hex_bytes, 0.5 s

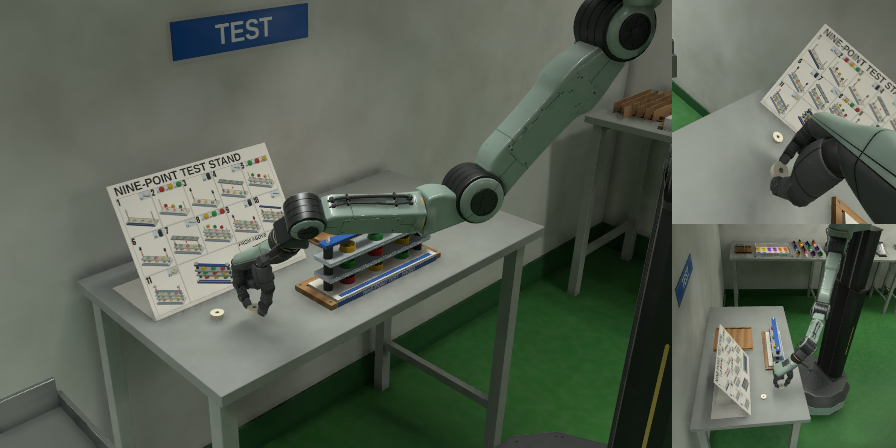R -163 799 1304, 0 100 0, -76 0 66, 10, tips 19 36 149, 21 78 150, 8 53 77, -13 51 69. Base. Camera 863, 0 43 90, 100 0 0

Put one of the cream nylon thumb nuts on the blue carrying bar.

4007935148167FF855FFF80080080080080080080080A7EA80080B7F2800800800
